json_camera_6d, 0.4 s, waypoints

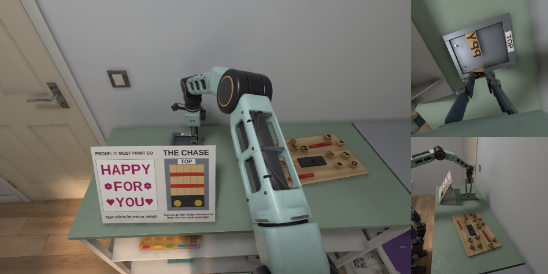R -48 13 935, 1 72 70, 6 -69 72, 29. Base. Camera 1568, 0 -71 -71
{"arm": {"position": [-0.048, 0.013, 0.935], "rotation": [-0.998, -0.039, 0.051, 0.064, -0.695, 0.716], "gripper": 0.029}, "base": [0.000, 0.000, 0.000]}

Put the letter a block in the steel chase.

{"arm": {"position": [-0.070, 0.024, 0.953], "rotation": [-0.999, -0.027, 0.026, 0.037, -0.702, 0.712], "gripper": 0.023}, "base": [0.000, 0.000, 0.000]}
